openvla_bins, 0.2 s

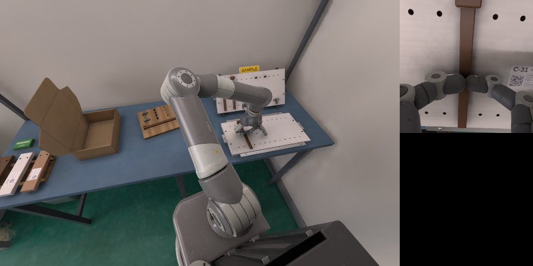R 272 2 903, 0 60 80, 98 -16 12, 0, tips 0 -13 156, 30 116 165, 0 8 158, -30 115 164. Base. Head -23 53. Camera 747, 0 -61 -79

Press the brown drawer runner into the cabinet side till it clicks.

127 116 112 131 127 127 0 128 128 128 128 129 128 128 128 128 128 128 128 128 128 128 128 128
